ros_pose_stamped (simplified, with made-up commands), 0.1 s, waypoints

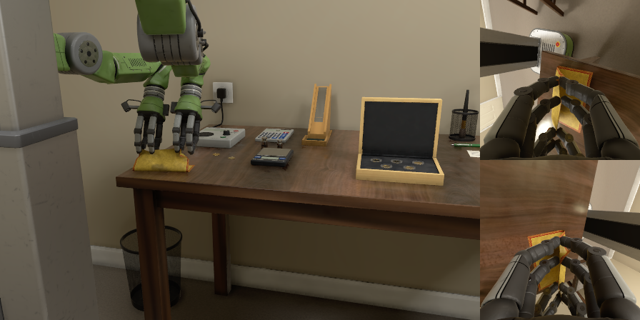R 520 -36 808, -50 -5 -87, -86 -13 50, 0, tips 18 -5 147, 18 6 147, -18 7 147, -18 -8 147. L 504 73 804, -50 -4 -86, 85 16 -50, 0, tips 18 4 146, 18 -7 147, -18 -6 146, -18 9 148. Camera -571 -522 1113, 92 28 -28, 28 -96 -2
right_pose: {position: {x: 0.5196, y: -0.0361, z: 0.8085}, orientation: {x: 0.729, y: -0.634, z: -0.179, w: 0.188}}
right_gripper: {position: 0.0000}
right_thumb: {thumb_x: 0.0183, thumb_y: -0.0051, thumb_z: 0.1467}
right_index: {index_x: 0.0184, index_y: 0.0063, index_z: 0.1466}
right_middle: {middle_x: -0.0184, middle_y: 0.0066, middle_z: 0.1468}
right_ring: {ring_x: -0.0184, ring_y: -0.0078, ring_z: 0.1471}
left_pose: {position: {x: 0.5040, y: 0.0731, z: 0.8044}, orientation: {x: -0.621, y: -0.739, z: 0.184, w: 0.184}}
left_gripper: {position: 0.0000}
left_thumb: {thumb_x: 0.0180, thumb_y: 0.0039, thumb_z: 0.1463}
left_index: {index_x: 0.0184, index_y: -0.0070, index_z: 0.1474}
left_middle: {middle_x: -0.0184, middle_y: -0.0057, middle_z: 0.1463}
left_ring: {ring_x: -0.0184, ring_y: 0.0087, ring_z: 0.1484}

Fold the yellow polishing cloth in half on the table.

right_pose: {position: {x: 0.5199, y: -0.0362, z: 0.8081}, orientation: {x: 0.729, y: -0.634, z: -0.179, w: 0.188}}
right_gripper: {position: 0.0378}
right_thumb: {thumb_x: 0.0183, thumb_y: -0.0276, thumb_z: 0.1472}
right_index: {index_x: 0.0184, index_y: 0.0283, index_z: 0.1466}
right_middle: {middle_x: -0.0184, middle_y: 0.0300, middle_z: 0.1466}
right_ring: {ring_x: -0.0184, ring_y: -0.0306, ring_z: 0.1468}
left_pose: {position: {x: 0.5045, y: 0.0729, z: 0.8042}, orientation: {x: -0.621, y: -0.739, z: 0.184, w: 0.184}}
left_gripper: {position: 0.0308}
left_thumb: {thumb_x: 0.0180, thumb_y: 0.0250, thumb_z: 0.1465}
left_index: {index_x: 0.0184, index_y: -0.0244, index_z: 0.1470}
left_middle: {middle_x: -0.0184, middle_y: -0.0246, middle_z: 0.1470}
left_ring: {ring_x: -0.0184, ring_y: 0.0239, ring_z: 0.1467}
